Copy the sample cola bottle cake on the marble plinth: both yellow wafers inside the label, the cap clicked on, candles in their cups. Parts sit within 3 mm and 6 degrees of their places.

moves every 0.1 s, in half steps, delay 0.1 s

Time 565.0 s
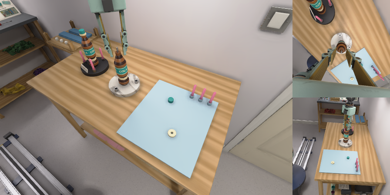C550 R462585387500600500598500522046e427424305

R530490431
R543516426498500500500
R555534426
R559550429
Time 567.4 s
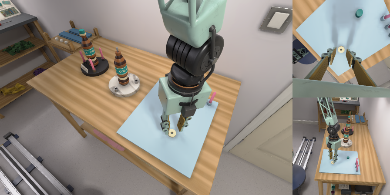C550 R519627313500600500598500522046e479436283

R500520500
R500540502
R502544502
R500530500
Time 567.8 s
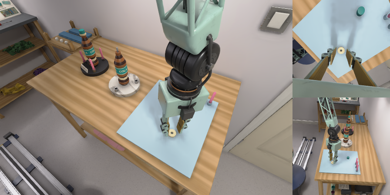C550 R519634314500600500598500522046e482440286

R500514500
hold
hold
hold
R500500500500500500482
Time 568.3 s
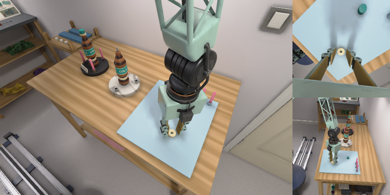C550 R519635314500600500598500522046e483442287

hold
hold
hold
hold
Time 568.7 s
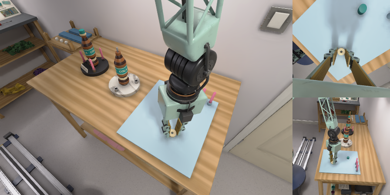C550 R519635314500600500598500522033e483442287

hold
R500500500500500500492
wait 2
R500478500
R500454502
R490434510
R480432524
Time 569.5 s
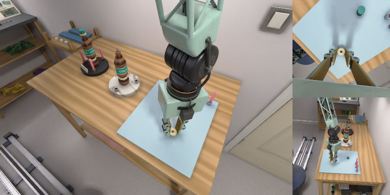C550 R519629314500600500598499522032e478436283

R465436546
R454440561
R447444572
R445444574
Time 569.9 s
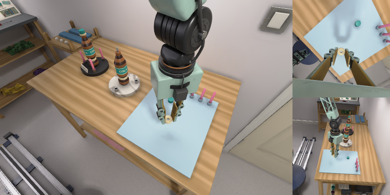C550 R511616324501600500598499521032e464428286

R445444574
R445446572
R445444572
R445444574
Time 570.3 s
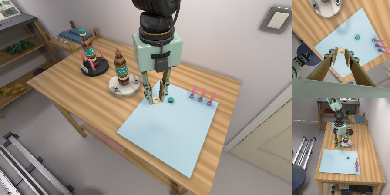C550 R501605337501600499598499522032e454424288

R443444573
R445444574
R445446572
R445444572
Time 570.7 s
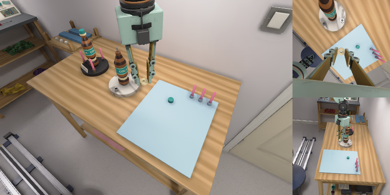C550 R488592355501600499598499522032e440419291

R445446574
R445446574
R445448574
R442452575
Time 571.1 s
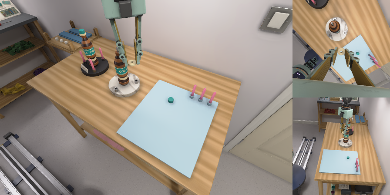C550 R476580370501600499598499521032e431417293

R442468577
R444486576
R456502560
R468508542
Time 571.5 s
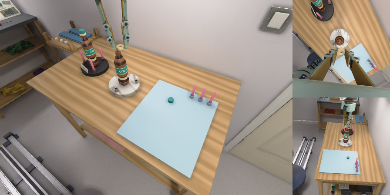C550 R466574384501600499598499522032e426419298

R485508523
R496504507
hold
hold
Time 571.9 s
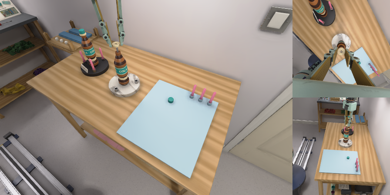C550 R461575389500600499598500522032e425421302

hold
R500508500
R500514500
R500518500
